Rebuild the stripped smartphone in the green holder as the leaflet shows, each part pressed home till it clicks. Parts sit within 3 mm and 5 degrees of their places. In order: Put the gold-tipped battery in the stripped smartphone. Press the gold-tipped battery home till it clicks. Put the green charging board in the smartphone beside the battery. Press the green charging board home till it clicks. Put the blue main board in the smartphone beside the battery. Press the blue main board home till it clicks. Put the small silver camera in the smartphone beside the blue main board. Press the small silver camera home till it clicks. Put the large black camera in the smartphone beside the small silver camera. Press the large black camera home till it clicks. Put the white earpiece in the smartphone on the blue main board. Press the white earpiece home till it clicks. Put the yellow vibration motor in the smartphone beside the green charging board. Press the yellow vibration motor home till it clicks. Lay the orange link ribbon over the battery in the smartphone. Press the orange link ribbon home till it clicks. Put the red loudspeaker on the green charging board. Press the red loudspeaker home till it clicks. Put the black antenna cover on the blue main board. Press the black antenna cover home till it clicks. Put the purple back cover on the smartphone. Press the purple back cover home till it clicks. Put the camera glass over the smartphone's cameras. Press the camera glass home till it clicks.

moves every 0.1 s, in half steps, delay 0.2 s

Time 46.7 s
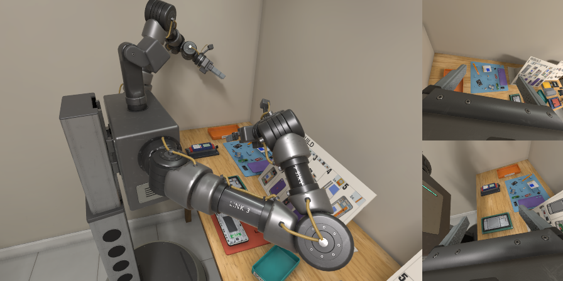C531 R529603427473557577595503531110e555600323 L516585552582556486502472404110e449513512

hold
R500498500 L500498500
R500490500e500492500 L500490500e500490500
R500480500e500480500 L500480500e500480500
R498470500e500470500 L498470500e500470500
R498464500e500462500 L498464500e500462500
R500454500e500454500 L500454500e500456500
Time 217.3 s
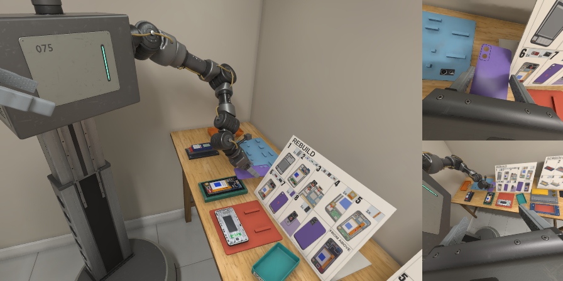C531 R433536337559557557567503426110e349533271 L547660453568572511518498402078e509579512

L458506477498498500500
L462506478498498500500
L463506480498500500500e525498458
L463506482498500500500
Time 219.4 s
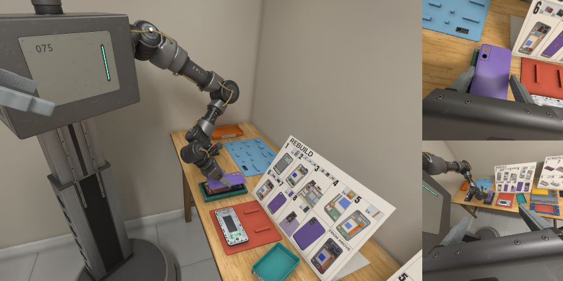C531 R433536337559557557567503426110e349533271 L518668447564574520531499405078e513588492

hold
hold
L500500500
hold
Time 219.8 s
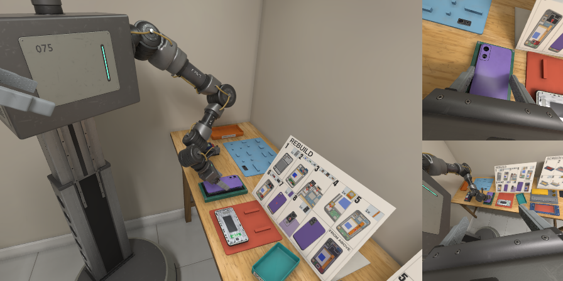C531 R433536337559557556567503426110e349533271 L516671446563575521531500405078e511590492

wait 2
L500506502
L500512502
L500512502
L500506500500500500510
L500500500500500500507
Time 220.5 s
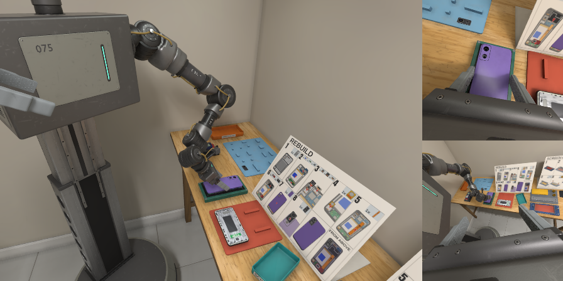C531 R433536337559557557567503426110e349533271 L516672447563575521531500405078e510591492

L500500500
hold
hold
L502492500
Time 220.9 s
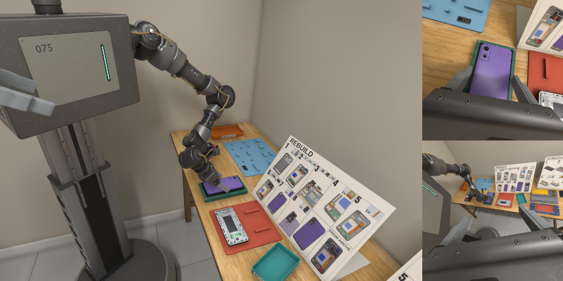C531 R433536337559557556567503426110e349533271 L516673447563575521531500405085e510591492

L502486500500500498500
L502488500
hold
hold
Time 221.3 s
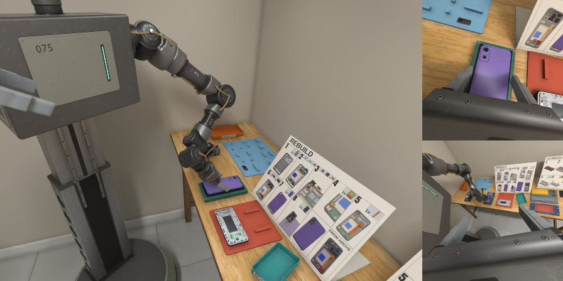C531 R433536337559557556567503426110e349533271 L517671447564574521531500405085e512589492

L500500502500500500460
L500500502500500500460
L500500500500500500460
L500500500500500500460
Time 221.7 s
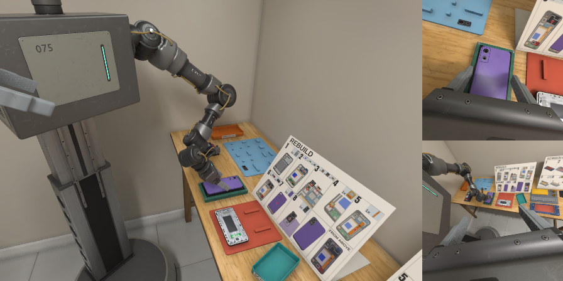C531 R433536337559557556567503426110e349533271 L517671447564574521531500405078e512589492

L500500500500500500460
L500500500500500500460
L500498500500500500465
hold
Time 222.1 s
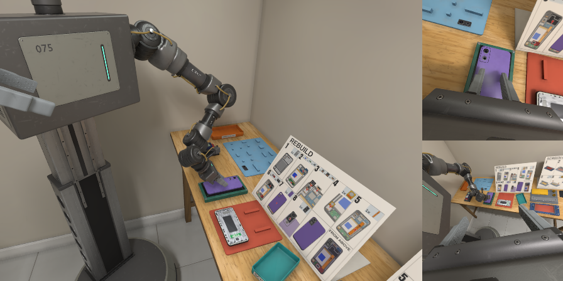C531 R433536337559557557567503426110e349533271 L517671447564574521531500405020e512589492

hold
hold
L500502500
L500510500
L500518500
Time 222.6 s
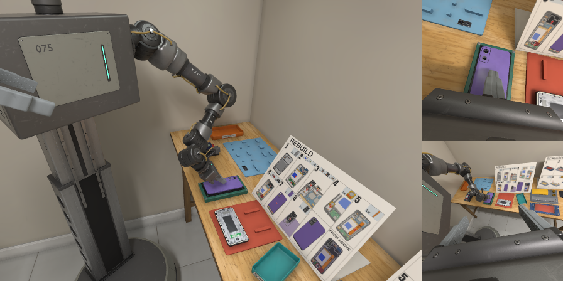C531 R433536337559557557567503426110e349533271 L517671447564574521531500405000e512589492

L502524502
L504528503
L504528503
L504526503
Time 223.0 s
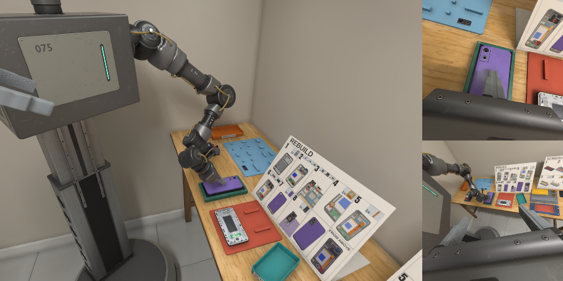C531 R432536337559557557567503426110e349533271 L517672447564574521532500405000e511590491

L504516503
L502506502
L500494502
L498488502
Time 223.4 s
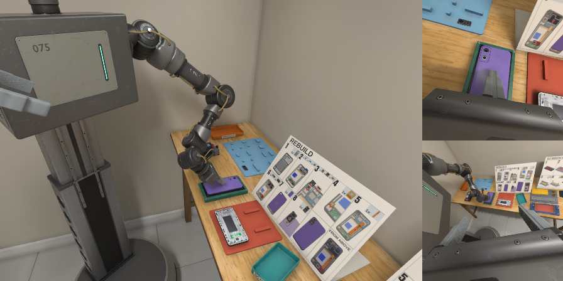C531 R432536337559557557567503426110e348533271 L517672447565573521532500405000e511590491

L498494502
L496504499
L498508500
hold
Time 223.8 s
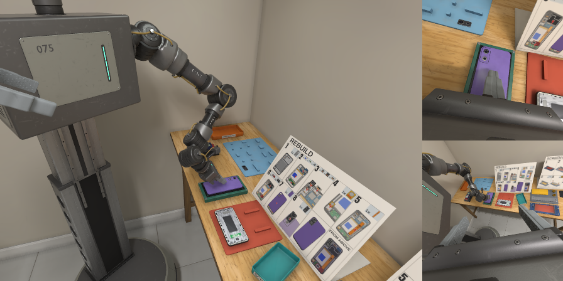C531 R433536337559557556567503426110e349533271 L517671447564574521531500405000e511590492

L502502500
hold
hold
L500482500e511488496
